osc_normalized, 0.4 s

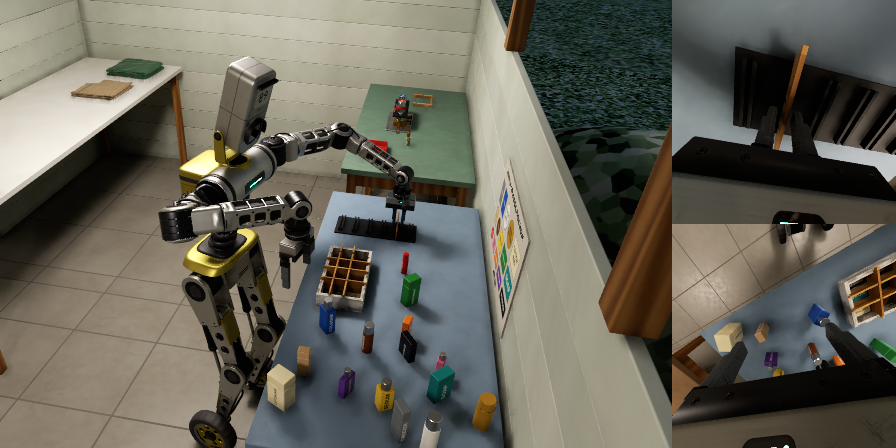R 390 -250 275, 0 0 -100, 0 100 0, 110. L 464 474 44, 0 -1 -100, -97 -25 0, 21. Base. Camera 924 -1293 1189, -32 78 -54, 91 41 5

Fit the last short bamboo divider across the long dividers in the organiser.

[0.000, 0.000, 0.000, 0.000, 0.000, 0.000, -1.00, 0.000, 0.000, -0.003, 0.000, 0.000, 0.000, 1.00, 0.000, 0.000, 0.000]
